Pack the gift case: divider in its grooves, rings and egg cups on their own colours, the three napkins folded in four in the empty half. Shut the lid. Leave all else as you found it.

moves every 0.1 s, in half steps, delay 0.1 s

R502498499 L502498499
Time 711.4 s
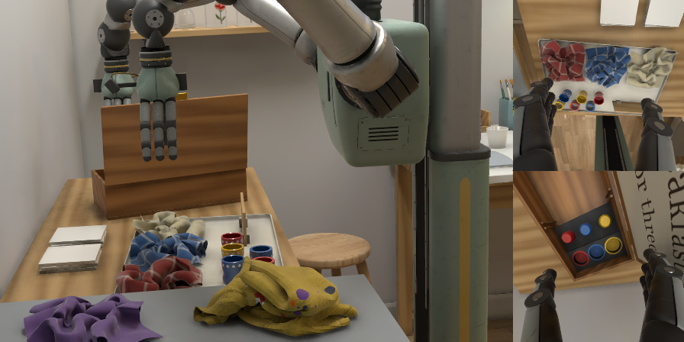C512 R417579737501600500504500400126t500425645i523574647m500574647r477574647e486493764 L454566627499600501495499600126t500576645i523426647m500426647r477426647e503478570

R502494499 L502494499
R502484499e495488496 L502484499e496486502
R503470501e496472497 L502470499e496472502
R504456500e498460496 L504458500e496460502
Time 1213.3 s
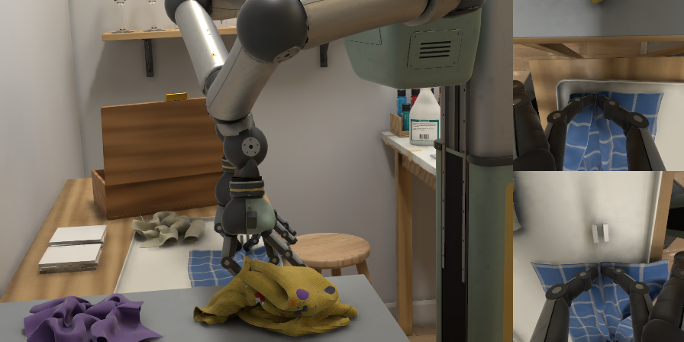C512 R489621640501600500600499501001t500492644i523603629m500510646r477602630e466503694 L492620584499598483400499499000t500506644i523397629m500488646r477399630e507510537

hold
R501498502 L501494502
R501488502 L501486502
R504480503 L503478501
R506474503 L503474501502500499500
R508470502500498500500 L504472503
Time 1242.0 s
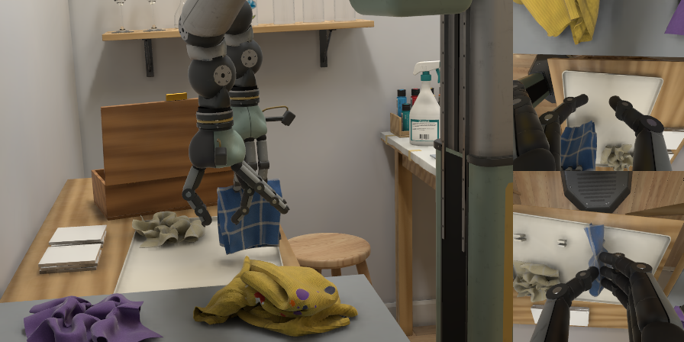C512 R495586630500600500529500404000t500492644i523510647m500509646r477510647e467472682 L481588577500600500400500495031t500525645i523397629m500477646r477398630e512468529

R521498564500464500500e496484534
R521498564500464500500
R521500564502462499500
R521500564503464501500e496512552
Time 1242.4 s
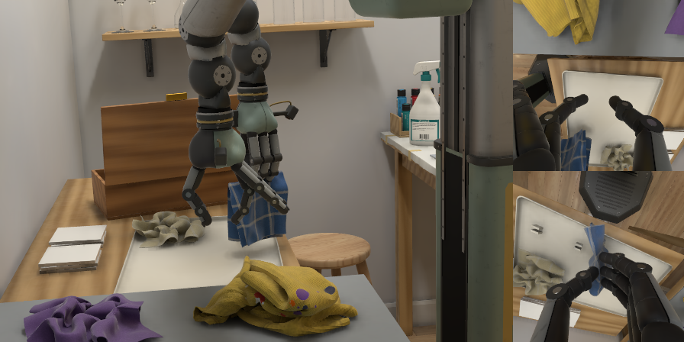C512 R499586643500600500555499416000t500492644i523510647m500509646r477510647e466469691 L481588577500600500400500495031t500525645i523397629m500477646r477398630e512468529

R521500564501464502500e497520563
R520500567500464500500e502526576
R518500567500464500500e506522579
R518502567500466500500e512526582
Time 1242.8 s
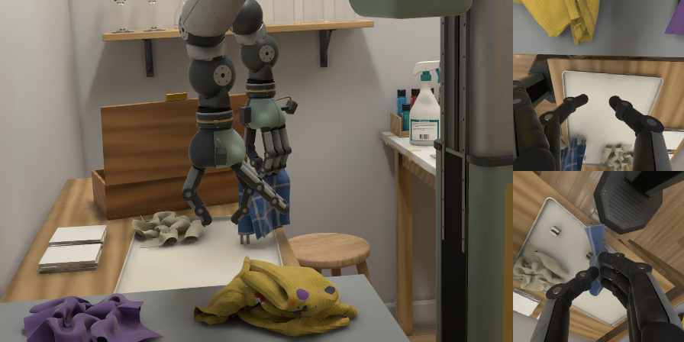C512 R503586657500600500575499434000t500492644i523510647m500509646r477510647e465472704 L481587577500600500400500495031t500525645i523397629m500477646r477398630e512468529

R519506569501466502500e518538593
R516506568501468502500e527542601
R515506571502468499500e537536603
R516506573502466499500e541524603
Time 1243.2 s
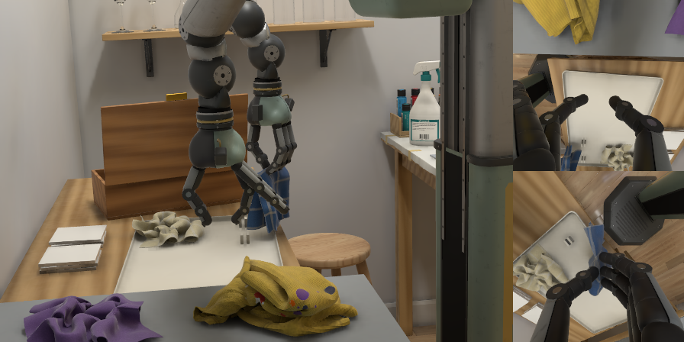C512 R506588672500600500589500455000t500492644i523510647m500509646r477510647e469480724 L481587577500600500400500495031t500525645i523397629m500477646r477398630e512468529

R517506570501466502500e547520600
R517504570501466502500e550508593
R517504570501468502500e560504595
R517506570500468500500e573500597
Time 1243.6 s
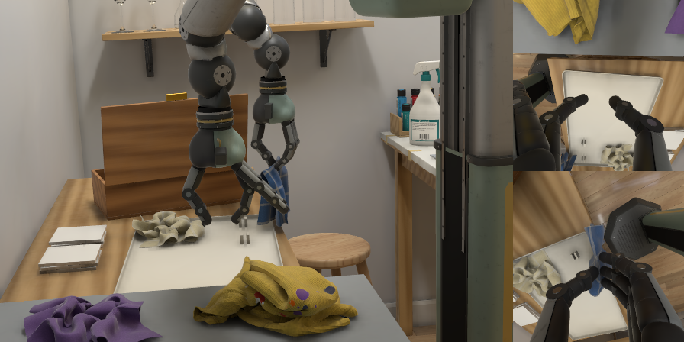C512 R509589687500600500598500479000t500492644i523510647m500509646r477510647e480484745 L481587577500600500400500495031t500525645i523397629m500477646r477398630e512468529

R518506572500466500500e578490590
R517504570500466500500e581484584
R516504568500468500500e593488580
R513504570501472502500
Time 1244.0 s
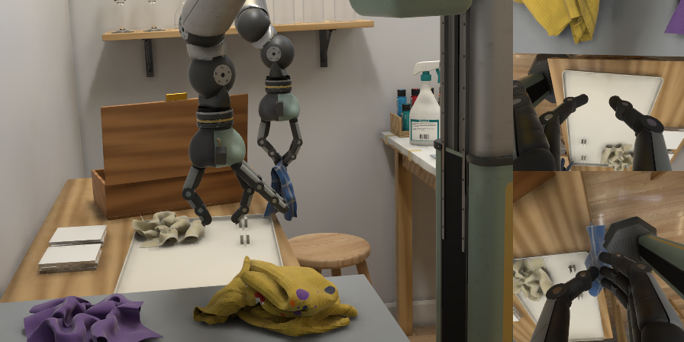C512 R513590702501600500600499503000t500492644i523510647m500509646r477510647e496482765 L481587578500600500400500495031t500525645i523397629m500477646r477398630e512468529

R509502572501476502500
R506500574500480500500
R503500578500484500500
R499500575500486500500
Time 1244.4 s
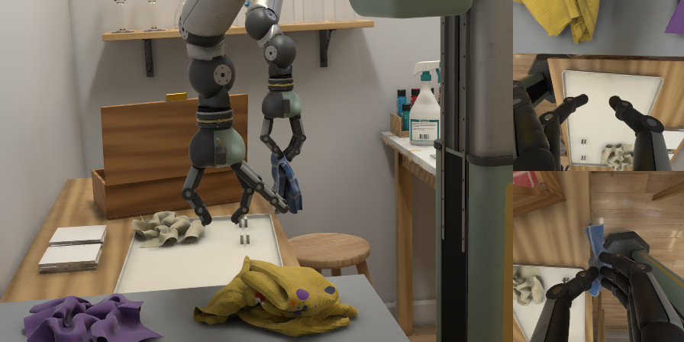C512 R514591718500600500598500520000t500492644i523510647m500509646r477510647e518476780 L481587578500600500400500495031t500525645i523397629m500477646r477398630e512468529

R499498575500488500500
R500498577500488500500
R499498575501488502500
R497496574501488502500
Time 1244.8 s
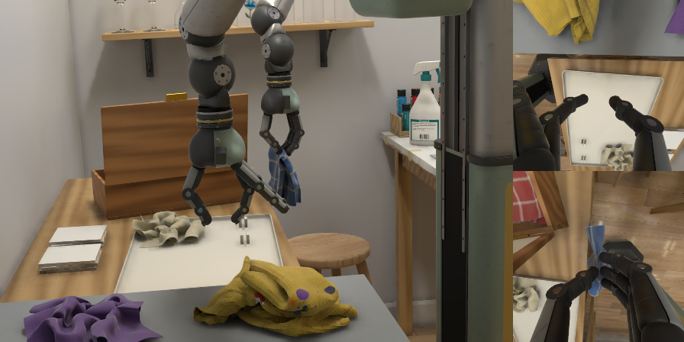C512 R514591735500600499596500529000t500492644i523510647m500509646r477510647e537469786 L481587578500600500400500495031t500525645i523397629m500477646r477398630e512468529

R497494574502490499500
R492490574502494499500e550488505
R489488572500496500500e547486500
R484484568e534488500
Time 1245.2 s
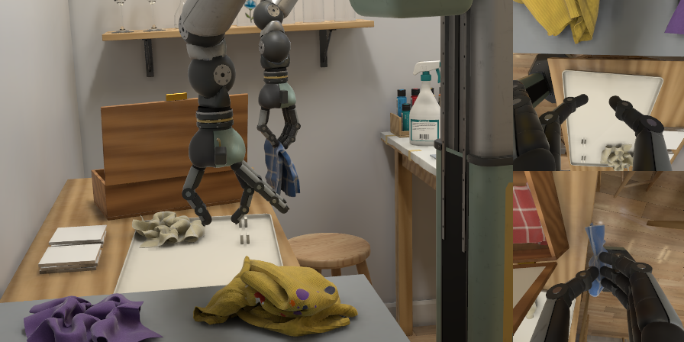C512 R512590751500600500594500535000t500492644i523510647m500509646r477510647e549464787 L481587578500600500400500495031t500525645i523397629m500477646r477398630e512468529

R479482566
R469482557
R463482549
R456482537
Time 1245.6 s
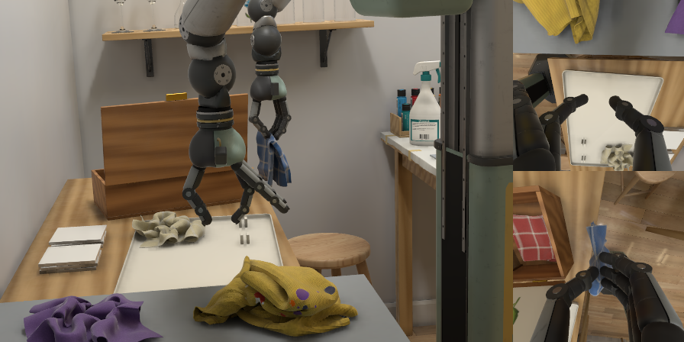C512 R506586765500600499594500535000t500492644i523510647m500509646r477510647e555462787 L481587578500600500400500495031t500525645i523397629m500477646r477398630e512468529

R455482526
R464486517
R479492511
hold
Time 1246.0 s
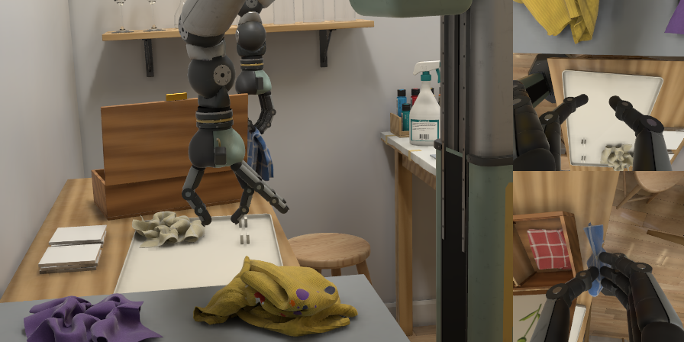C512 R497584771500600499593500536000t500492644i523510647m500509646r477510647e551463787 L481587578500600500400500495031t500525645i523397629m500477646r477398630e512468529

R500496500
hold
R502498499
hold
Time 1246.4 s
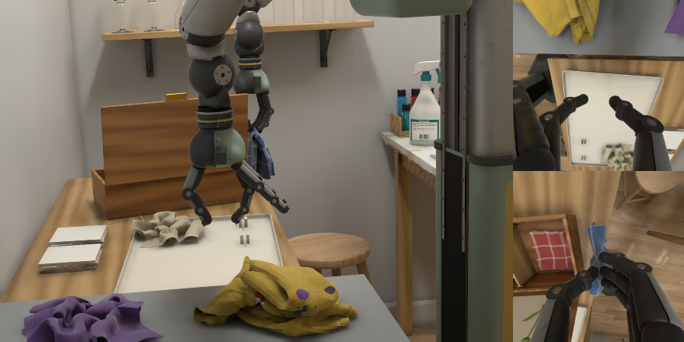C512 R496583771500600500594500535000t500492644i523510647m500509646r477510647e551463787 L481587578500600500400500495031t500525645i523397629m500477647r477398630e512468529

hold
R503498496
hold
R503498496
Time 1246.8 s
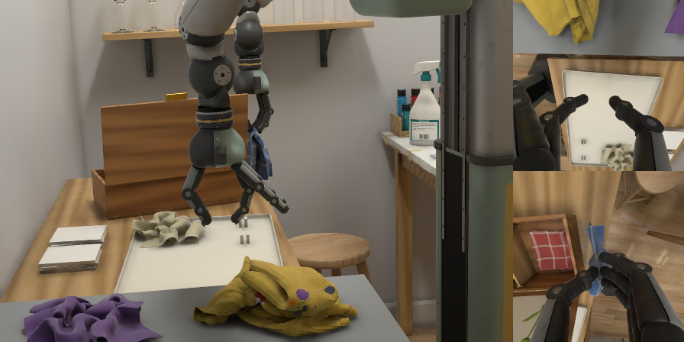C512 R496583771500600500594500535000t500492644i523510647m500509646r477510647e551463787 L481587578500600500400500495031t500525645i523397629m500477646r477398630e512468529

hold
hold
hold
hold
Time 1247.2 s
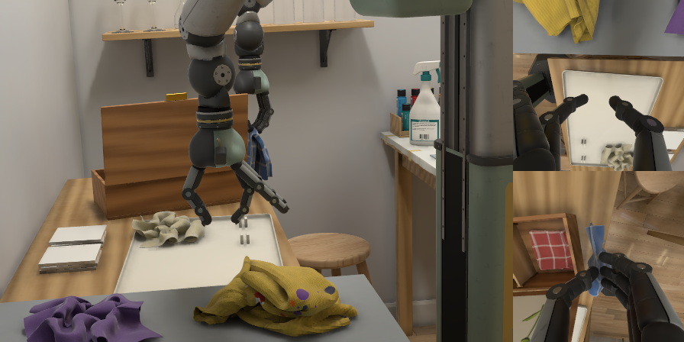C512 R496584771500600500594500535000t500492644i523510647m500509646r477510647e550463787 L481587578500600500400500495031t500525645i523397629m500477646r477398630e512468529

hold
hold
hold
hold
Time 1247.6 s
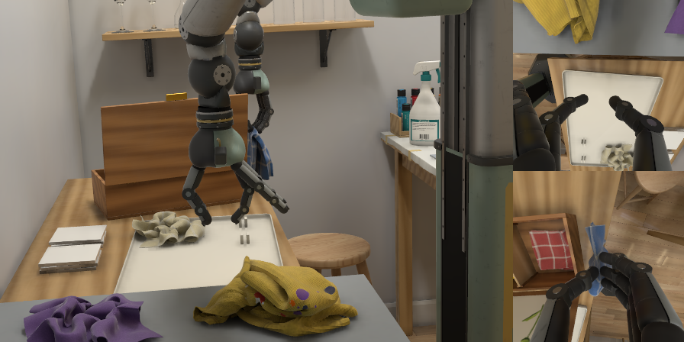C512 R496584771500600500593500535000t500492644i523510647m500509646r477510647e550463787 L481587578500600500400500495031t500525645i523397629m500477646r477398630e512468529

hold
hold
hold
hold
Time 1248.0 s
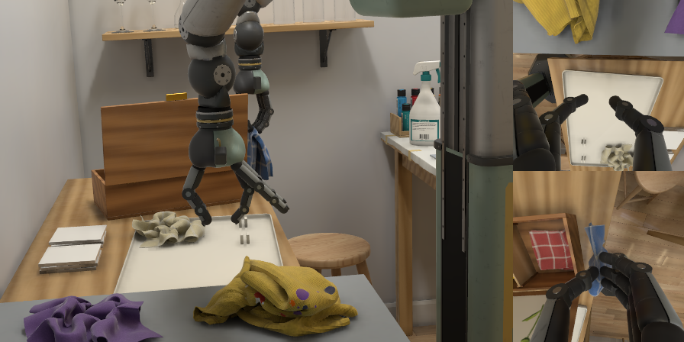C512 R496584771500600500594500535000t500492644i523510647m500509646r477510647e550463787 L481587578500600500400500495031t500525645i523397629m500477646r477398630e512468529

hold
hold
hold
R498500496
R490500494
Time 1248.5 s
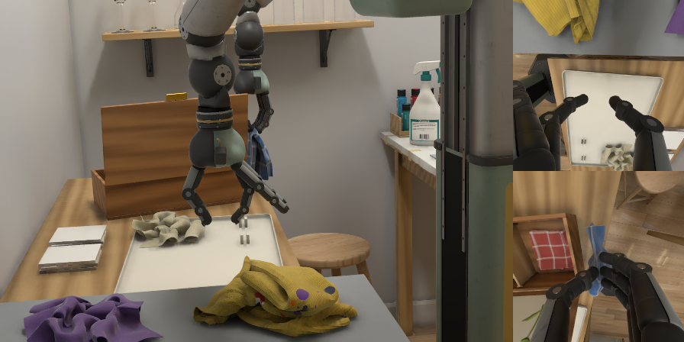C512 R496584771500600500594500535000t500492644i523510647m500509646r477510647e550463787 L481587578500600500400500495031t500525645i523397629m500477646r477398630e512468529

R481502490
R470504487
R461506482
R456508481
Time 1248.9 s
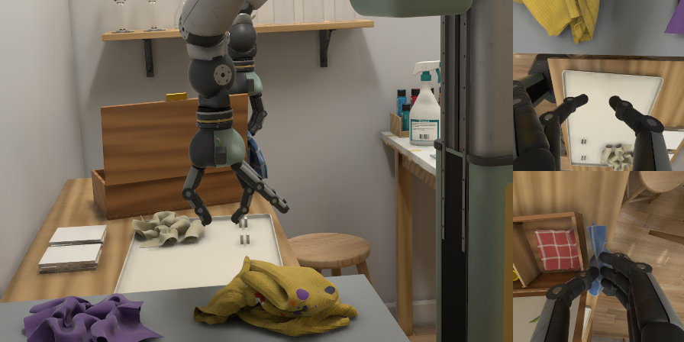C512 R491585769500600500594500535000t500492644i523510647m500509646r477510647e546464787 L481587578500600500400500495031t500525645i523397629m500477646r477398630e512468529

R452508478
R453510480
R456512481
R458514482
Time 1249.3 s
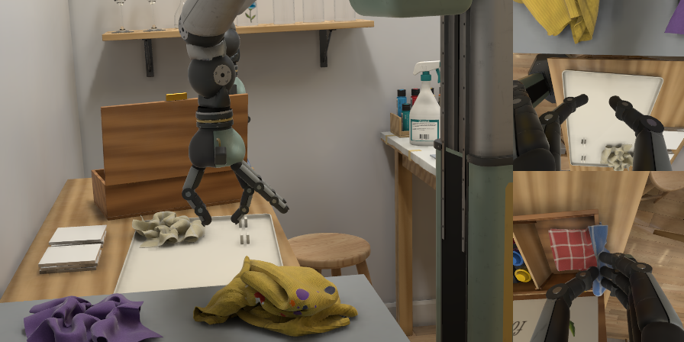C512 R480587765501600500593500535000t500492644i523510647m500509646r477510647e535468786 L481587578500600500400500495031t500525645i523397629m500477646r477398630e512468529

R461518482
R464520483
R464522483
R465522485
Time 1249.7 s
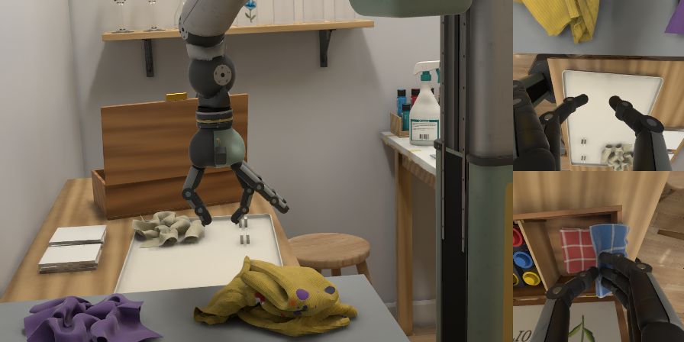C512 R471592761501600500593500535000t500492644i523510647m500509646r477510647e525471783 L481587578500600500400500495031t500525645i523397629m500477646r477398630e512468529

R467524486
R472524486
R473522487
R474522489e462512480
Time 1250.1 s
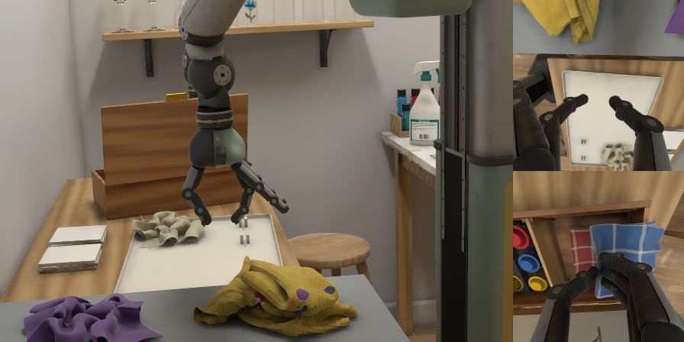C512 R464598758501600500593500536000t500492644i523510647m500509646r477510647e516475779 L481587578500600500400500495031t500525645i523397629m500477646r477398630e512468529

R476524488e461510478
R478522489
R484522491
R485522492
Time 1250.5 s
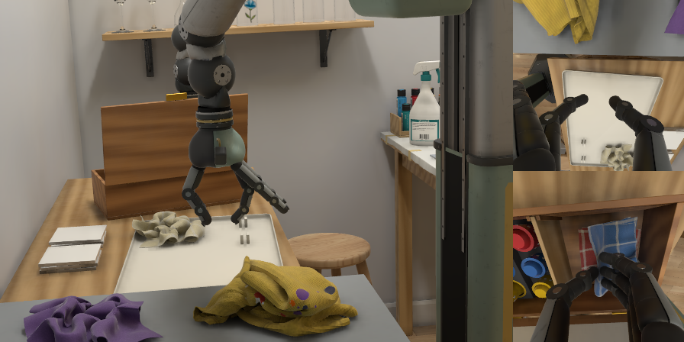C512 R458603756501600500593499535000t500492644i523510647m500509646r477510647e509478775 L481587578500600500400500495031t500525645i523397629m500477646r477398630e512468529

R485520492
R489520492
R492520493
R493518495
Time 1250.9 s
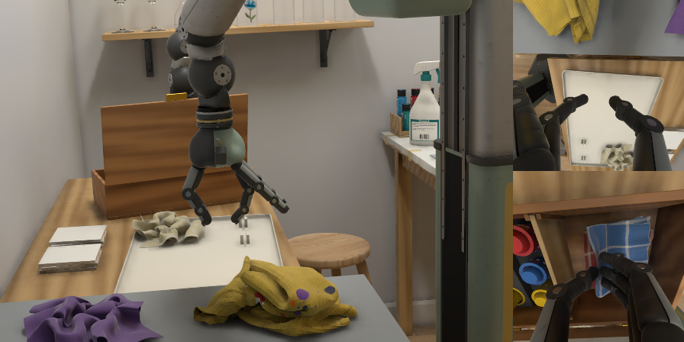C512 R455609755501600500593499536000t500492644i523510647m500509646r477510647e504481771 L481587578500600500400500495031t500525645i523397629m500477646r477398630e512468529

R496514497
R498512496
R499508498
R499504498
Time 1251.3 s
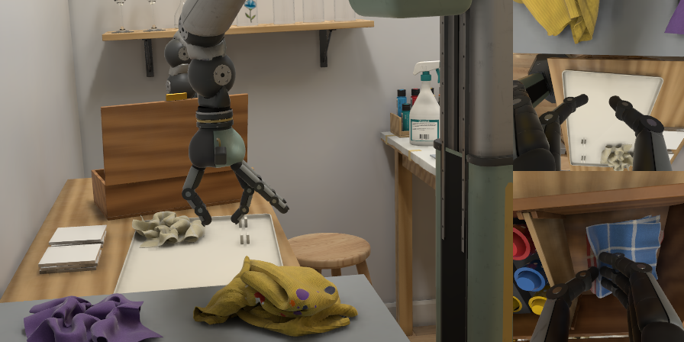C512 R454612755500600500593500535000t500492644i523510647m500509646r477510647e502483769 L481587578500600500400500495031t500525645i523397629m500477646r477398630e512468529

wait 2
R504498498
hold
Rt500495501i500501500m500502501r500501500
R504496500t500490501i500505500m500506501r500505500
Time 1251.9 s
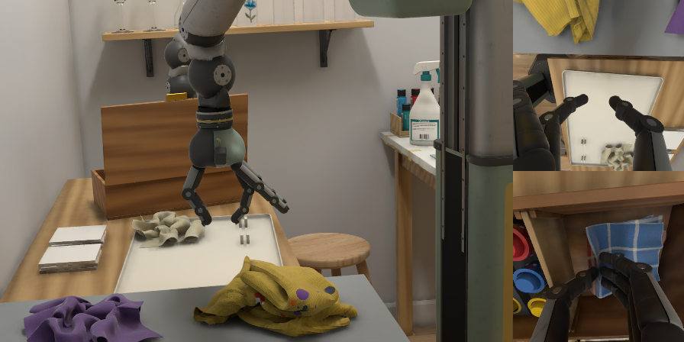C512 R454613754500600500593500536000t500492644i523510647m500509646r477510647e501484769 L481587578500600500400500495031t500525645i523397629m500477646r477398630e512468529

Rt500485501i500508500m500511501r500508500
R504494500t500489500i500508500r500509500
R504494500t500494500i500506500m500506500
R504492500
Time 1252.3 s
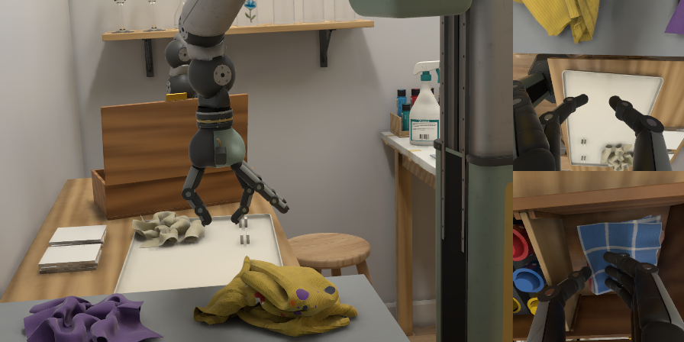C512 R454612755500600500593500536021t500479645i523517646m500519647r477517647e502484769 L481587578500600500400500495031t500525645i523397629m500477646r477398630e512468529

R504486498
R504474498
R503462501
R508450502
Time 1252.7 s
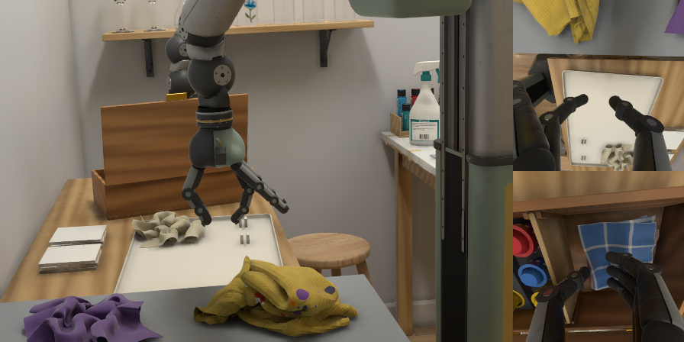C512 R454609755500600500593500535023t500479645i523519647m500520647r477520647e503482770 L481587578500600500400500495031t500525645i523397629m500477647r477398630e512468529

R516444505
R523446506
R527448508
R531458511
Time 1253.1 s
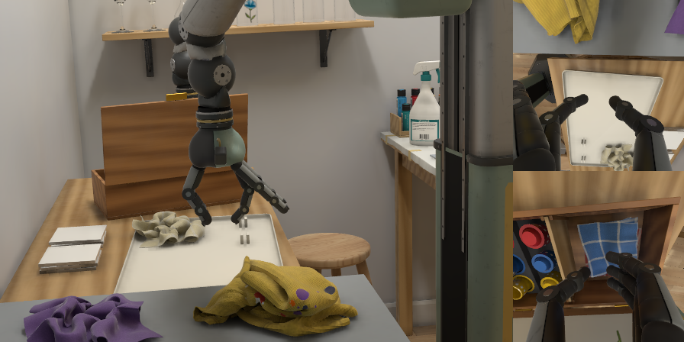C512 R458597756500600500593500536023t500479645i523519647m500520647r477520647e510477775 L481587578500600500400500495031t500525645i523397629m500477646r477398630e512468529

R531470511
R521484505
hold
hold
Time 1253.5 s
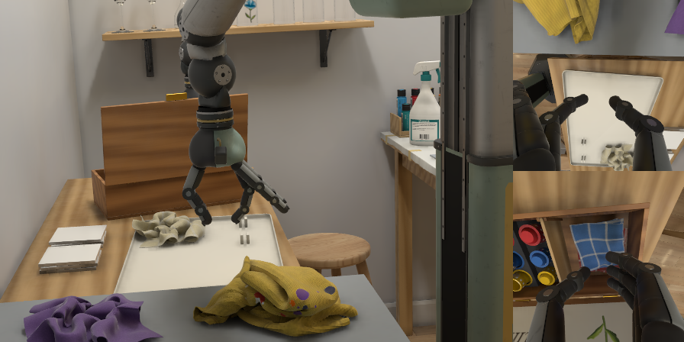C512 R463592758500600500593500536023t500479645i523519647m500520647r477520647e517473779 L481587578500600500400500495031t500525645i523397629m500477646r477398630e512468529

hold
R514496504t500498500i500502500m500502500r500502500
R529496512t500495500i500505500m500505500r500505500 L502496499e504510495
R550494521t500492500i500508500m500508500r500508500 L502494499e504512495
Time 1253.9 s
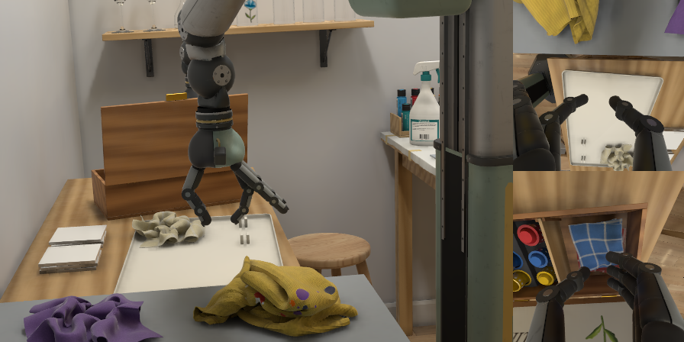C512 R464592759500600500593500536025t500478645i523520647m500521647r477520647e517473780 L481587578500600500400500495031t500525645i523397629m500477646r477398630e512468529

R567492528 L502494499e504510495
R580492527 L500492500e502508499
R587494523 L497492499e500500500
R592496512 L496492497
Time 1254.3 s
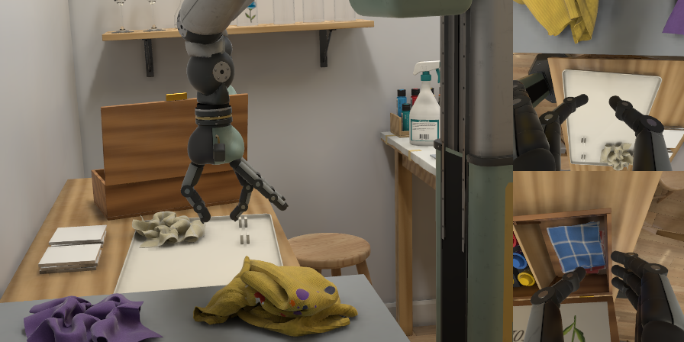C512 R479591764500600500594500535039t500471645i523527647m500528647r477527647e529470784 L481586578500600500400500495031t500525645i523397629m500477646r477398630e513470527

R595498499 L495488498
R596500489e566482510 L493486499
R597502482e563486507 L493486499
R582500463 L496486500
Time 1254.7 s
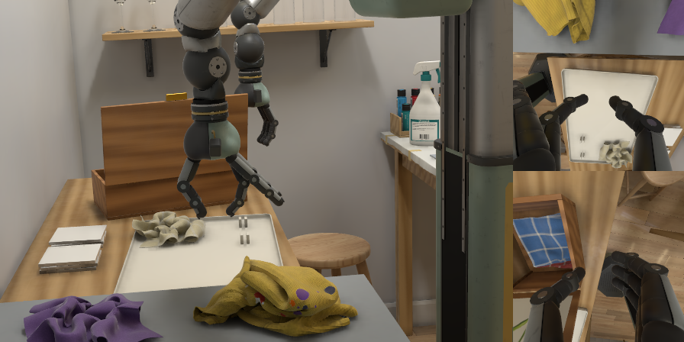C512 R499591764500600500593500535040t500471645i523528647m500528647r477528647e544466787 L479584578500600500400500495031t500525645i523397629m500477646r477398630e513469528

R564498445 L496486500
R546500425500502500500 L493488499
R531500411500504500500 L492486498
R520500401500508500500 L493486499
